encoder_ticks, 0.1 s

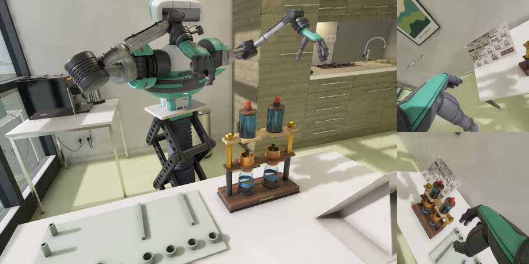R joints 93 54 -56 140 76 -104 73, 353 -117 1182, 5 0 -100, 100 8 5, 44, tips 15 17 125, 24 76 125, 6 77 125, -10 40 66, -21 39 60. L joints 88 97 -56 103 93 -81 6, 410 489 1205, 0 0 -100, -100 1 0, 96, tips 15 12 123, 21 -106 124, 4 -106 125, -13 -107 122, -28 -104 102. Torso joints 305. Base. Camera 952 -597 1309, -74 55 -38, 62 79 -5
3109,2662,1413,3641,2911,866,2883,44,15,17,125,24,76,125,6,77,125,-10,40,66,-21,39,60,3049,3157,1416,3218,3112,1123,2120,96,15,12,123,21,-106,124,4,-106,125,-13,-107,122,-28,-104,102,305,0,0,2048

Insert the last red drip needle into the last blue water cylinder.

done
